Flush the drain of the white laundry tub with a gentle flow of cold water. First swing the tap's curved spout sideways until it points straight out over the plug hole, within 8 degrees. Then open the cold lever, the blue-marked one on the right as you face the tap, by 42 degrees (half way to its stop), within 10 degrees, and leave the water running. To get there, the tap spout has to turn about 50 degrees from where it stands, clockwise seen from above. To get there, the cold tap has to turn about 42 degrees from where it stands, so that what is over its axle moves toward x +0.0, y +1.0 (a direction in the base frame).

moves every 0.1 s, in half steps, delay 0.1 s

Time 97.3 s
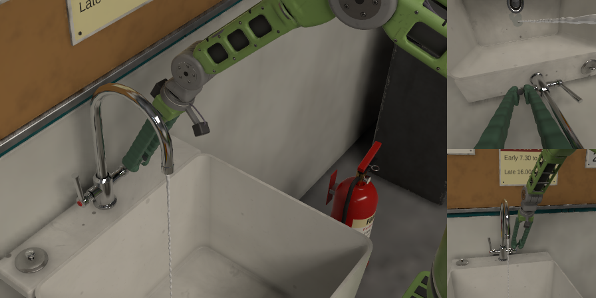C541 R461763545459590517441488420012e562627499

hold
hold
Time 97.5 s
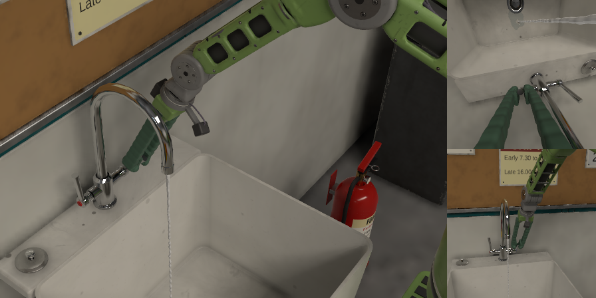C541 R461763545459590517441488420012e562627498

hold
R502498499
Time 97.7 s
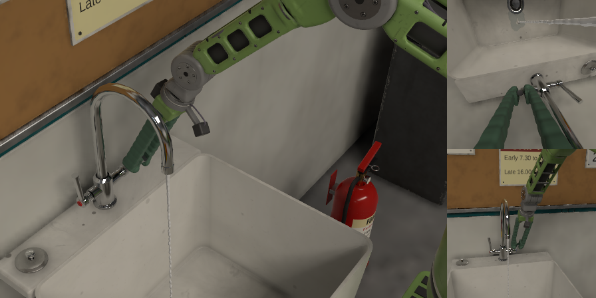C541 R462763545460590517441488420016e562627498

hold
hold
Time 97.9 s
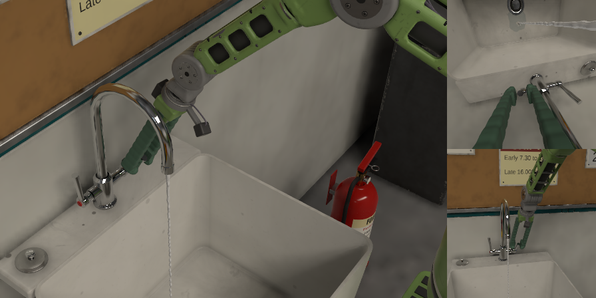C541 R462763545460590517441488420032e562627498

hold
hold
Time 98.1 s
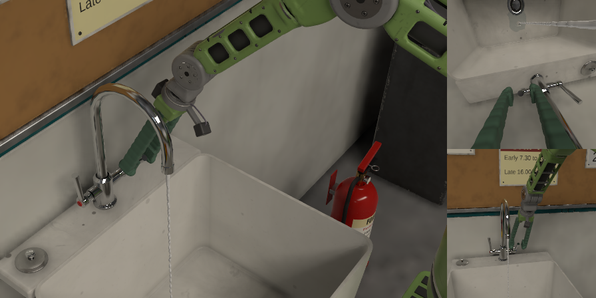C541 R462763545460590517441488420044e562627498

R506490498
R514470493
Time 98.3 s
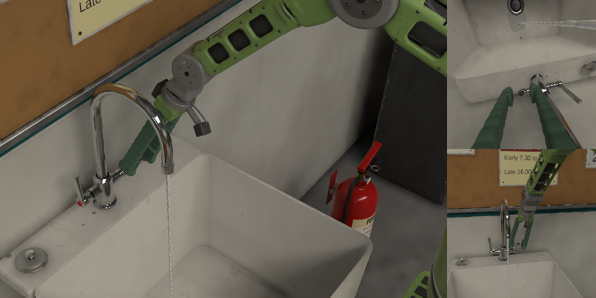C541 R462763545460590517441488420044e562627498

R524442491
R536422493
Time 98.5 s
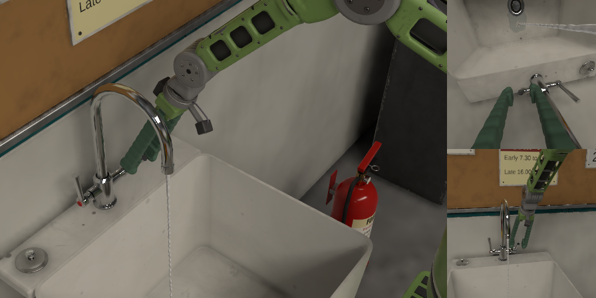C541 R463760544460590517441488420044e563624498

R546414502
R550414514
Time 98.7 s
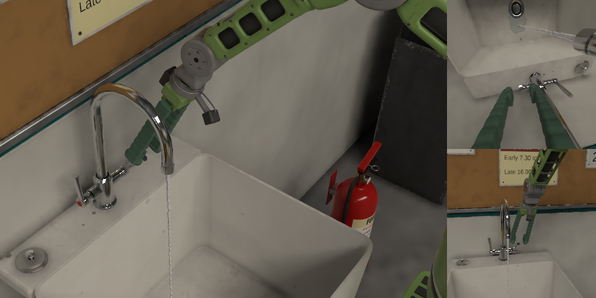C541 R467751543459590517441488420044e568616496

R550418526
R552422536
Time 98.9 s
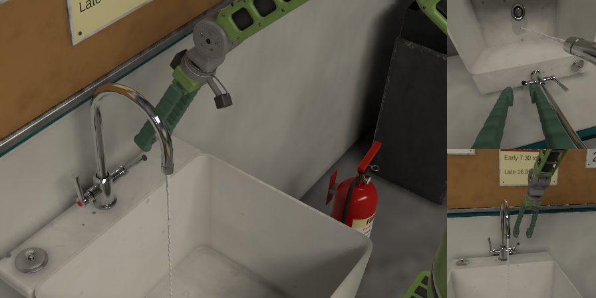C541 R473742544459590517441488420044e573607495

R545432537
R538446529
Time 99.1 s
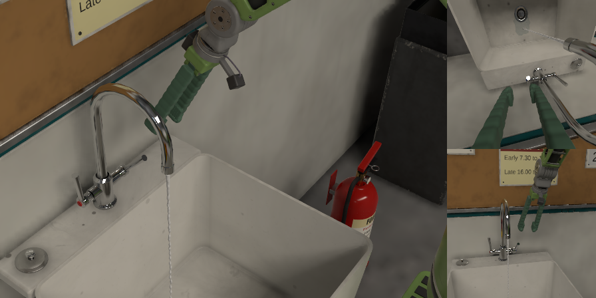C541 R478733548459590517441488420044e579601496

R524466519
R510486509
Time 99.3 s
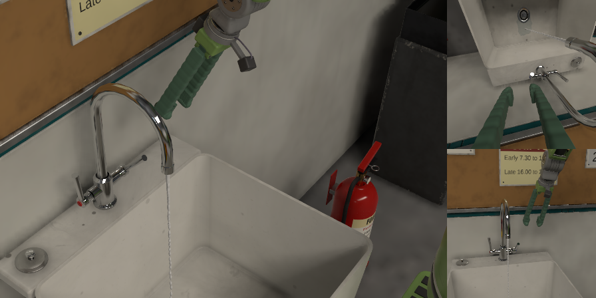C541 R483726552459590517441488420044e584597496

hold
hold
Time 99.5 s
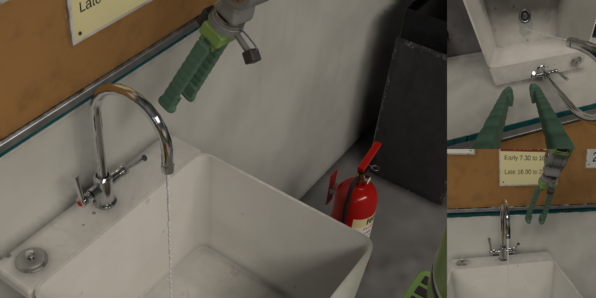C541 R484724553459590516441488420044e585596496

hold
hold
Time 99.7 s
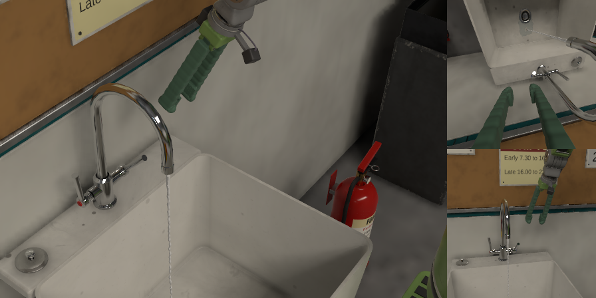C541 R484725553460590516441488420044e585596496

hold
hold
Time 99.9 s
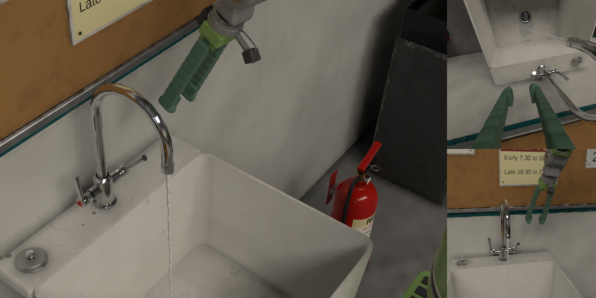C541 R484725553460590517441488420044e585596496

hold
hold
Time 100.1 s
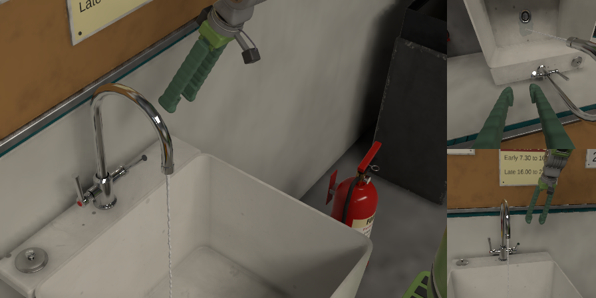C541 R484725553460590517441488420044e585596496

hold
hold
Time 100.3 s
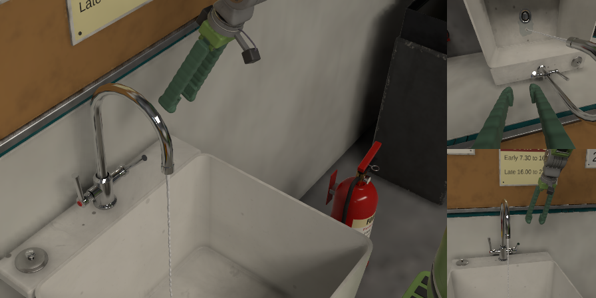C541 R484725553460590517441488420044e585596496

hold
hold
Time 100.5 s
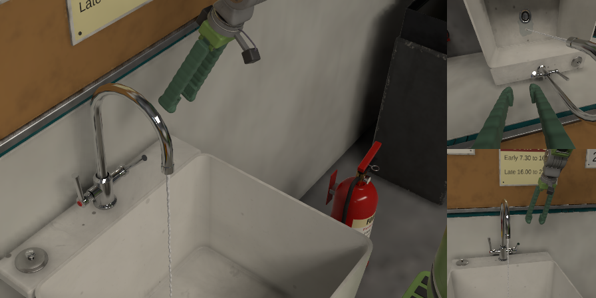C541 R484725553460590517441488420044e585596496

hold
hold
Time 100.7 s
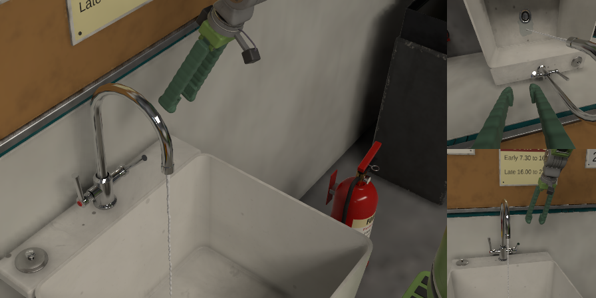C541 R484725553460590517441488420044e585596496

hold
hold
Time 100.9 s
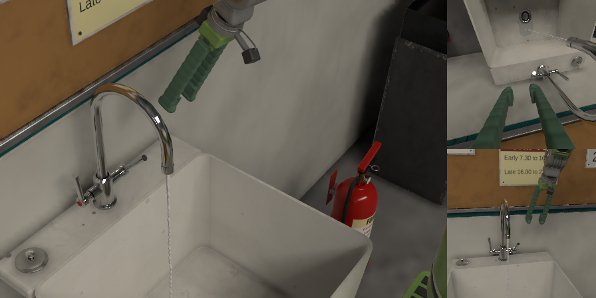C541 R484725553460590517441488420044e585596496

done
